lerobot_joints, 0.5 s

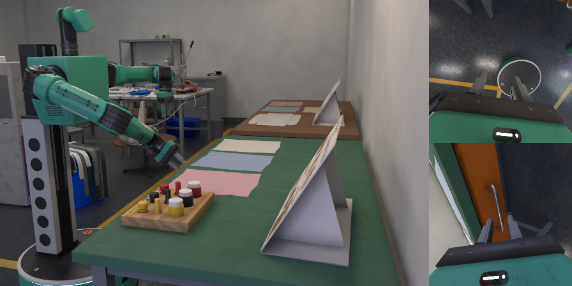R joints 72 12 -113 103 -164 85 22, 570 30 748, 77 -1 -64, -64 1 -77, 33. L joints 82 76 -80 138 90 -93 62, 380 316 940, 0 -1 -100, -1 -100 1, 59. Torso joints 585. Base. Camera 1205 -1611 1250, -28 94 -22, 96 28 -2
{"right_j1.pos": 72.3, "right_j2.pos": 11.7, "right_j3.pos": -112.6, "right_j4.pos": 103.1, "right_j5.pos": -164.3, "right_j6.pos": 84.5, "right_j7.pos": 21.8, "right_grip.pos": 30, "left_j1.pos": 82.0, "left_j2.pos": 75.8, "left_j3.pos": -80.1, "left_j4.pos": 138.2, "left_j5.pos": 90.1, "left_j6.pos": -92.6, "left_j7.pos": 61.5, "left_grip.pos": 54, "t1.pos": 585.1, "forward.pos": 0.0, "left.pos": 0.0, "turn_left.pos": 0.0}

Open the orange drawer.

{"right_j1.pos": 72.2, "right_j2.pos": 11.3, "right_j3.pos": -113.5, "right_j4.pos": 100.4, "right_j5.pos": -164.4, "right_j6.pos": 81.9, "right_j7.pos": 21.8, "right_grip.pos": 30, "left_j1.pos": 81.8, "left_j2.pos": 75.8, "left_j3.pos": -80.2, "left_j4.pos": 138.2, "left_j5.pos": 90.0, "left_j6.pos": -92.4, "left_j7.pos": 61.5, "left_grip.pos": 54, "t1.pos": 586.3, "forward.pos": -0.1, "left.pos": 0.2, "turn_left.pos": 0.0}
